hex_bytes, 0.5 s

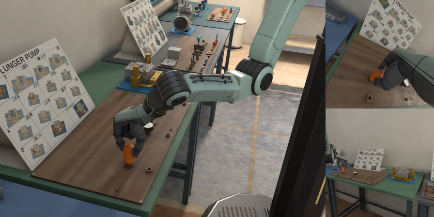R -66 586 815, 0 100 0, -81 0 59, 14, tips 20 32 148, 21 78 150, 8 53 82, -13 48 73. Base. Camera 1458, 3 48 88, 100 -6 0

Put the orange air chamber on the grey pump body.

7FD8006D5800800800FEF80080080080080080080180E7CA8008187C5800800800
